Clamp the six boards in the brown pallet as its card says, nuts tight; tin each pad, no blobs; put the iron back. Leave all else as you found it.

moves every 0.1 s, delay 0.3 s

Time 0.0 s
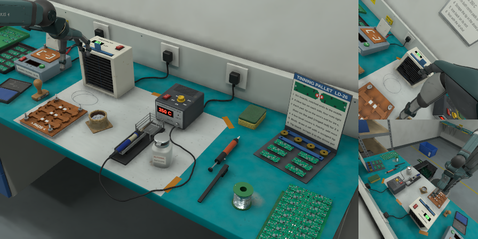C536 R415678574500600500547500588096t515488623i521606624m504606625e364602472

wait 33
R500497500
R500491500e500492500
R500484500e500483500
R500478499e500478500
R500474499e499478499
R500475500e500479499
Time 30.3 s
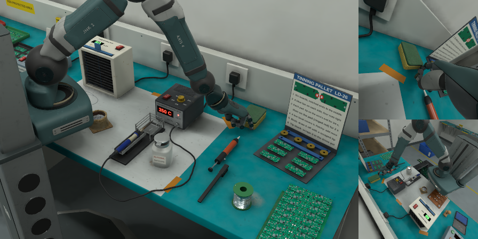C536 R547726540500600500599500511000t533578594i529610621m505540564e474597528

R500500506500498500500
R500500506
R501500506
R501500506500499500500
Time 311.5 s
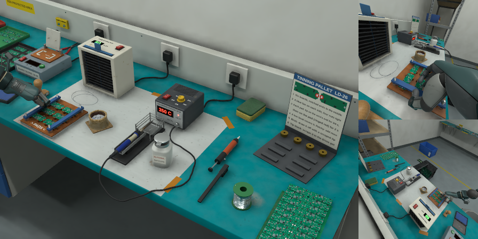C536 R383716570527587541584500446012t518528607i517566608m506544573e267627560

R500480500
R500490500
hold
hold
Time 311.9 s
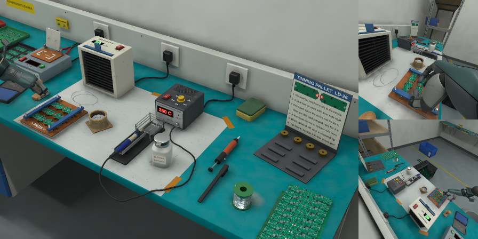C536 R383705570527587541584500446011t517528607i517566608m506543574e264620560

hold
hold
Ri500500501
Rt501496506i499506508
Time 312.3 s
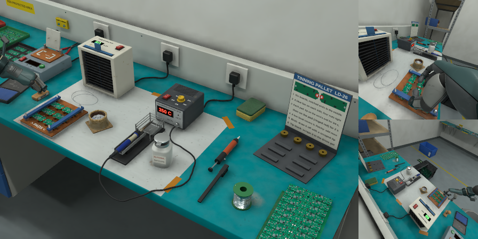C536 R383704570527587541584500446011t517528607i517566608m506543574e264619560

Rt500484515i497519516
Rt501473517i497532515
Rt498468511i499532507
Rt499475503i501520500
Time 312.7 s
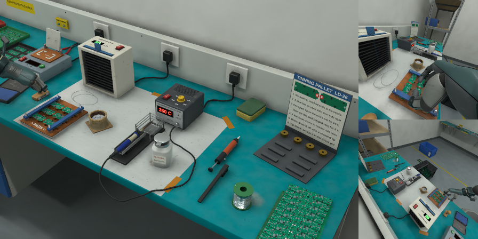C536 R383704570527587541584500446020t518524613i516573617m506544574e264620560

Rt497486499i501508498
Rt498493498
hold
hold
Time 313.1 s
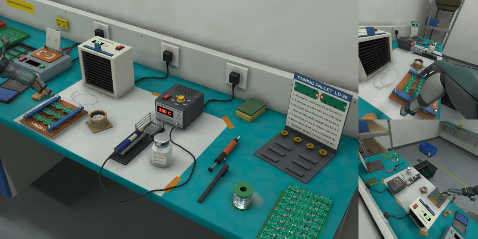C536 R383704570527587541584500446068t517491624i515604624m506544574e264620560

hold
hold
R493499490499501501500t500506502i500495502
R485499478499502501500t500517502i500481502
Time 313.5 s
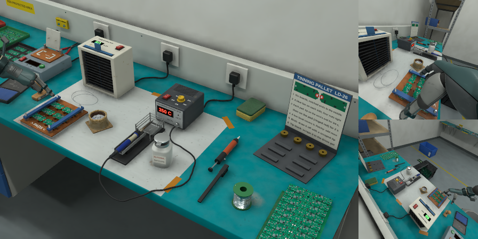C536 R383704570527587541584500446072t515488623i515605623m506544574e264620560

R478498468499503500500t500516501i500482501
R473498461498504501500i500488500
R470498457498505502500t500508499i500490499
R469498455498505501500t500512500i500487500
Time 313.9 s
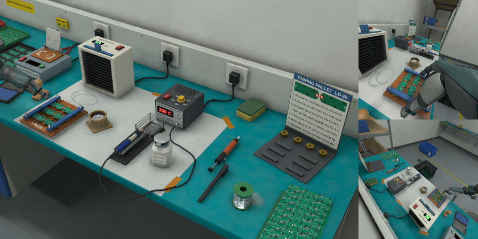C536 R377703561527588539583499444050t515501625i515589626m506544574e261614557

R470499455498505501500t500514500i500487500
R470499455498505502500t500512500i500493500
R470498455498506502500t500509500i500495500
R469498455498506502500t500499500i500498500
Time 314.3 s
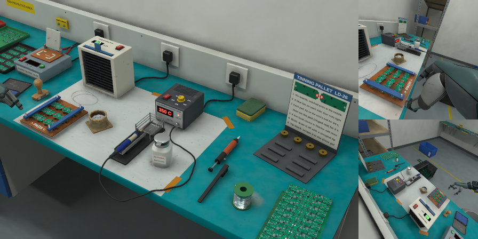C536 R364703542529589535578499437031t515514625i515576625m506544574e255604549

R469499455498506502500t501502499i501492499m500500499
R470498455498506502500t500500499i500499500m500500501
R470498455498507502500t500506499i500495499m500500499
R469498454498507502500t499502501i499502501m500500501
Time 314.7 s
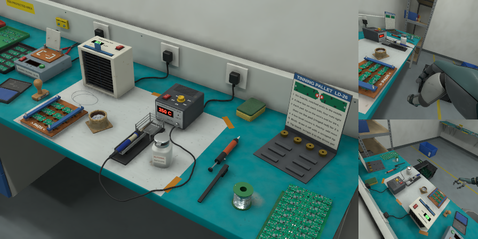C536 R351702523530591529572499431023t515519624i515571625m506543574e248598542

R469499454498507502500t500502500i500497500
R470499454498507502500t500500501i500502501
R469499454498507502500i500501500
R469498455499507502500
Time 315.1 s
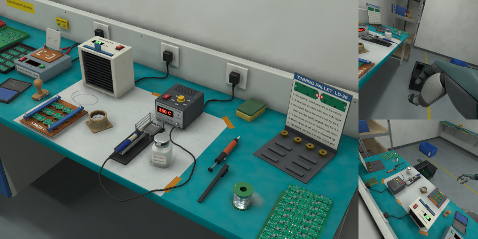C536 R338701503530592524565498424019t515523624i515570625m506543574e242594535

R469498455499507503500
R469498454499507503500
R469498454499508502500
R468499454499508502500
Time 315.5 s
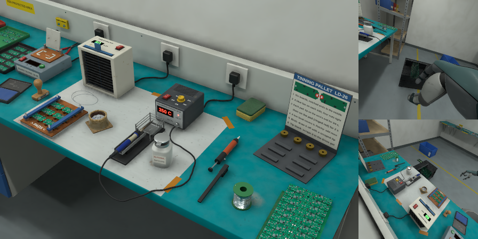C536 R325701484530594519556499417019t515523625i515571625m506543574e236591528

R469499454498507502500
R469498454498507502500
R468498454499507502500
R468498454499507502500
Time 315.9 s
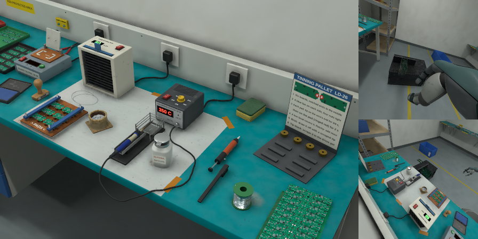C536 R312700464529595514546499411019t515523625i515571625m506543574e231591521

R469499454499507502500
R469499454499507502500
R468499454500507503500
R468498455500506503500
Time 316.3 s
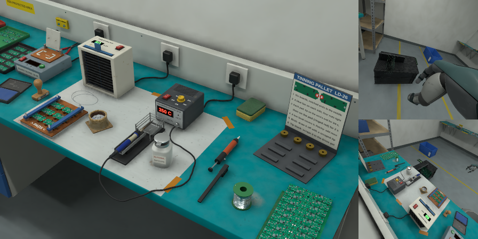C536 R299700444527596509536499407019t515523625i515571625m506543574e226593514

R468498455499506502500
R468498455499506502500
R469499456499506502500
R471499458499505502500
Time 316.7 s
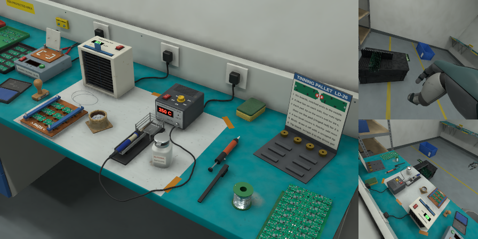C536 R285699424524597507527500404019t515523625i515571625m506543574e221596506

R476499466500504502500
R482499476500503501500
R491499488
R496500496
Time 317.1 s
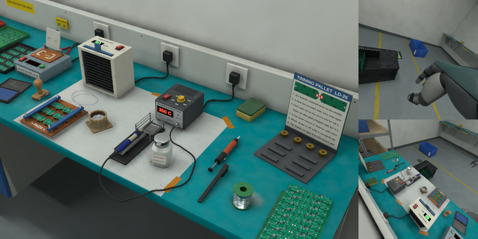C536 R274699407522597505520501402019t515523625i515571625m506543574e217602499

hold
hold
hold
B502500501
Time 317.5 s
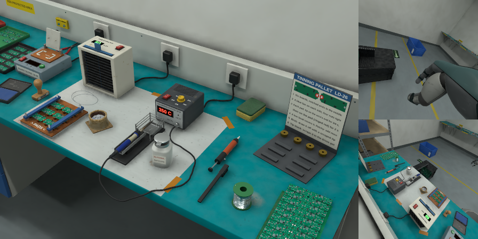C536 R271698404522598504518500402019t515523625i515571625m506543574e217603497

B506500504
R500500500500500500500 B511500509
B516500513
B522500517
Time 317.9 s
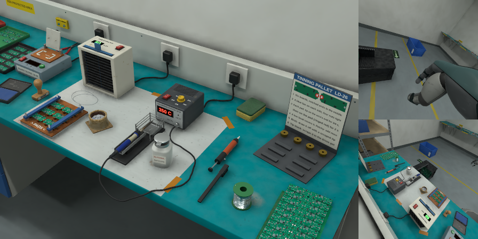C536 R272698404522598504519500402019t515523625i515571625m506543574e218603497

B527501521
R502501499 B532501525
B536501527
B541501530
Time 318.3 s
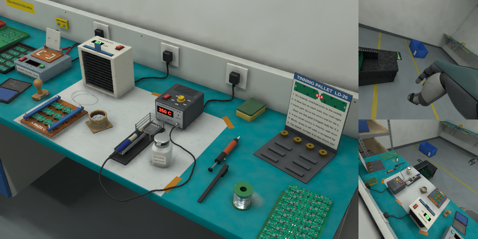C536 R287698402521598505524500403019t515523625i515571625m506543574e227603492

R500500500 B545501534
B550502538
B553502541
B557502542
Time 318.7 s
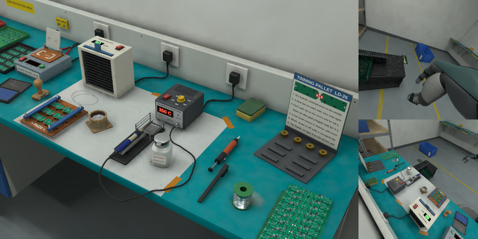C536 R313698399521598507532500405019t515523625i515571625m506543574e246603483

B560503544
R501500501 B563503548
B566503549
B568503550
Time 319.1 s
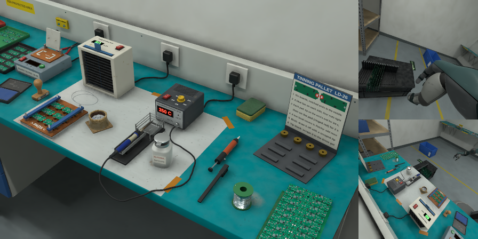C536 R351698400520598510545500411019t515523625i515571625m506543574e273603475

B570504553
B571504554
B572504553
B573504553
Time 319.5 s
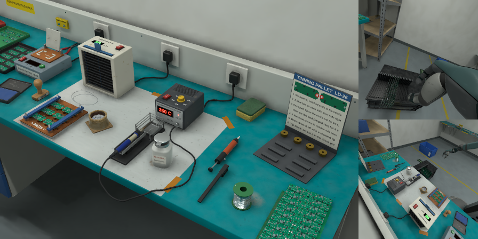C536 R396698408518597513558500419019t515523625i515571625m506543574e307603469

B574504555
B574504555
B573504554
B573504554
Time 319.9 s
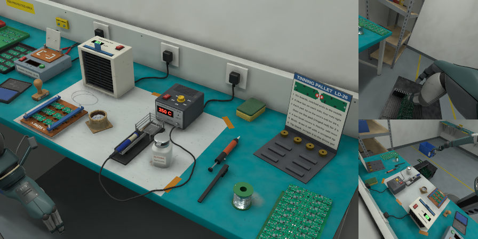C536 R442698424515598516571500430019t515523625i515571625m506543574e344603469

B571504553
B569504551
B567504550
B566504548
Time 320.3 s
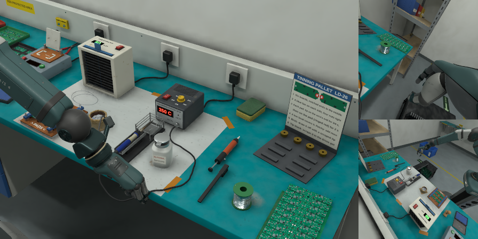C536 R485698447512598518582500443019t515523625i515571625m506543574e381603475

B564503546
R500500500 B560503543
B556503542
B553503539
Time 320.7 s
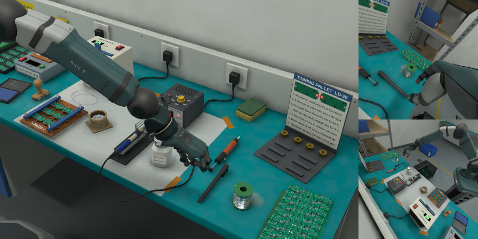C536 R520698475509598520590500456019t515523625i515571625m506543574e412603486

B550502535
B545502531
B541502528
R499499500 B536501524
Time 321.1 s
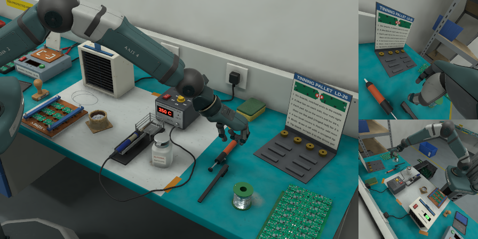C536 R545698501507598521595500468019t515523625i515571625m506543574e437603499

B532501520
B527501517
R499500499 B522501514
B516500509
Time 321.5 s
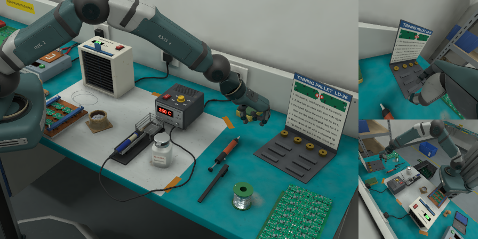C536 R561698521505598521597500476019t515523625i515571625m506543574e453603509

R500499499 B511500506
B506500504
hold
hold
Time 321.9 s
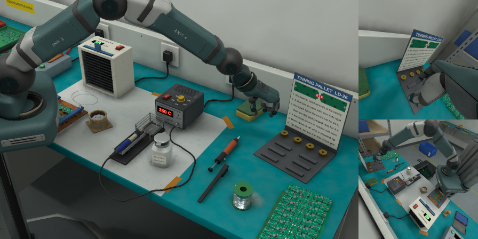C536 R567698529504598521598500480019t515523625i515571625m506543574e460603514

B500500500
hold
R506505501
R513511503499499500500
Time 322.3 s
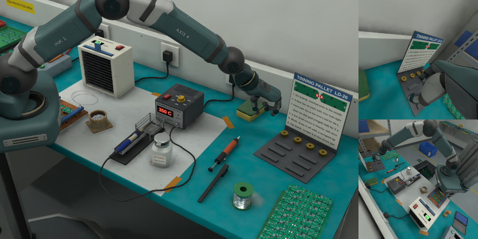C536 R568698529504598522598500480019t515523625i515571625m506543574e461603514

R521518505499498500500
R527524507499498500500
R529526507499498500500
R529525506499498500500
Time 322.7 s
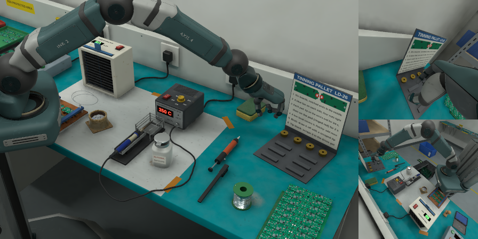C536 R573703530504598521598500481019t515523625i515571625m506543574e465610515

R524520505499498499500
R517515504
R509507502
hold
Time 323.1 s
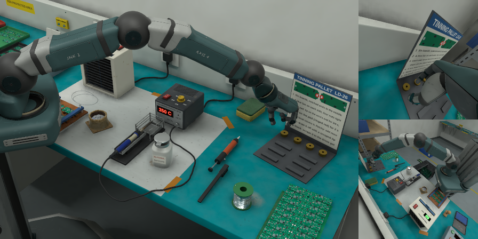C536 R585713533503598519599501484019t515523625i515571625m506543574e473629516

R501500500500500500500
R500500500
hold
hold
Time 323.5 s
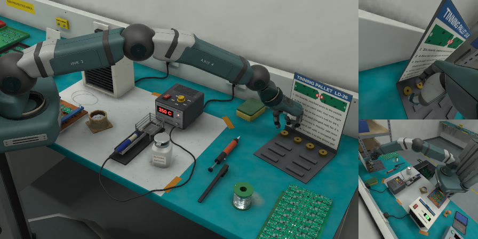C536 R587715534503598519599500485019t515523625i515571625m506543574e474634517

R500506503
R501513505500499500500
R501515505
R500513503
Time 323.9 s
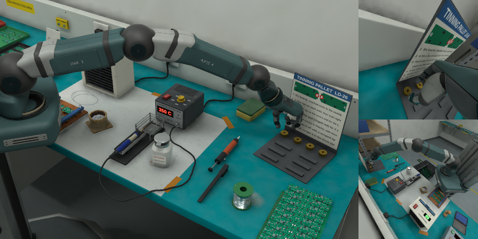C536 R587716535503598519599500485019t515523625i515571625m506543574e475634517

R500512502
R500510501
R500506500
hold
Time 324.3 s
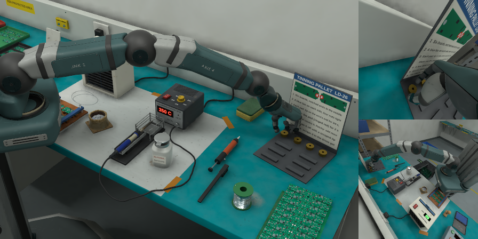C536 R588722536503598519599500486019t515523625i515571625m506543574e475639518

hold
Rt500506500i500495500
hold
Rt500506500i500495500
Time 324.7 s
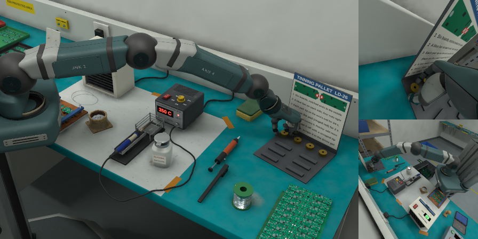C536 R588724536503598519599500486019t515523625i515571625m506543574e476640518

Rt500505500i500495500
Rt500505500i500495500
Rt500502499i500498499
Rt500505498i500495498m500500499
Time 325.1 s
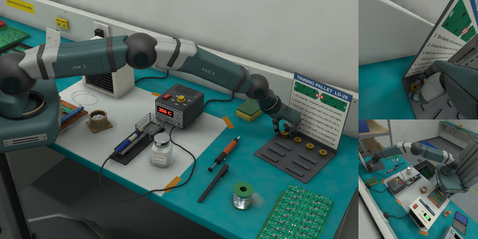C536 R588724536503598519599500486011t515529625i516566626m506543574e476640518

Rt501508497i501492497m500500497
hold
Rm500500497
Rm500500497
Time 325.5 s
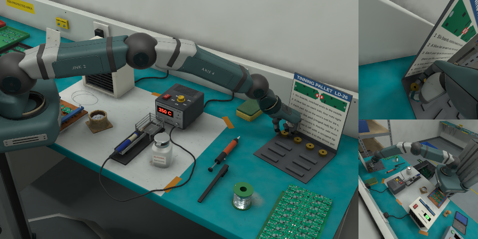C536 R588724536503598519599500486009t515530624i515565625m506544573e476640518

Rm500500497
Rm500500497
hold
Rm500500497
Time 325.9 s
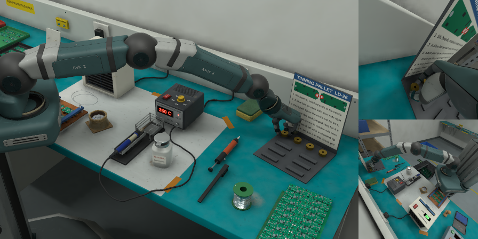C536 R588724536503598519599500486009t515530624i516564625m506544569e476640518

hold
R500499500
R499491500m500500497
R498480499
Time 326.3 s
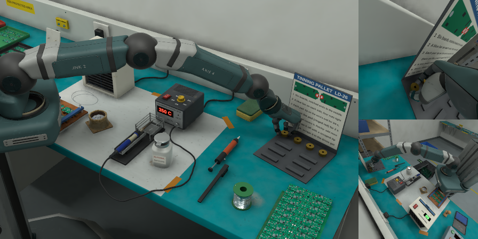C536 R588724536503598519599500486009t515530624i516564625m506544566e476640518

R493470496
R488462493500501500500m500501499
R484456490
R480453490500501500500
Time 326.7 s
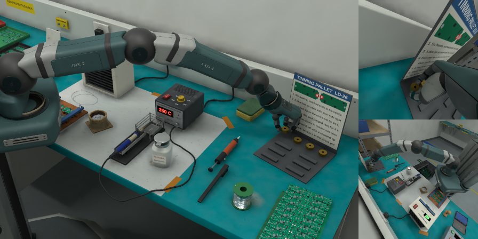C536 R586716535503598519599500485009t515530624i516564625m506544563e474633517

R472457495
R464464502500499501500
R457476512500497501500
R453488519500496501500
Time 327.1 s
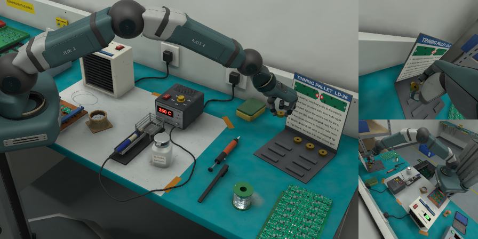C536 R577697532504598519599499484009t515530624i516564625m506545563e466611515

R451495522500495501500
R451498524500495501500
R451498525500495501500
R451498525500494501500
